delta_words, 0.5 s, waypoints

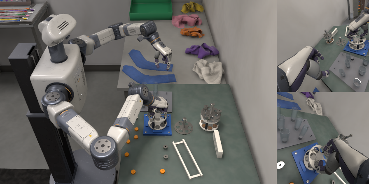R 58 986 983, 2 100 -2, 87 -1 50, 24, tips 17 20 107, 17 74 108, 6 44 67, -10 41 60, -22 40 54. L 99 892 1251, 0 97 -24, -81 14 57, 29, tips 15 -16 124, 15 -76 126, 6 -44 75, -10 -40 66, -22 -39 59. Camera 1069, -3 65 76, 100 4 0

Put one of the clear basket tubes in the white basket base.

R right 9 up 64 near 78 tipaway 6 ccw 1 close 1t499501499i499500499m500500507r500500506l501499505 L left 16 down 9 near 10 tipaway 3 ccw 1 close 9t500495500i500505500m500500499r500499499l500500500
